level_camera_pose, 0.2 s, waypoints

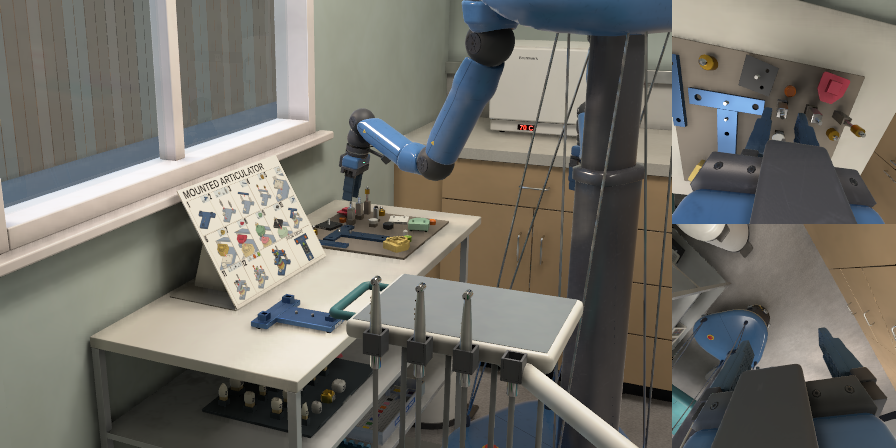R 771 680 2658, 0 100 0, 82 0 57, 94. L 38 664 2494, -15 99 8, 43 0 90, 34. Base. Camera 1563, 0 29 96, 100 1 0
R693670915500600500582500557094 L509666873485599508543500590034 B500500500

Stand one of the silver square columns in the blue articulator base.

L509667874
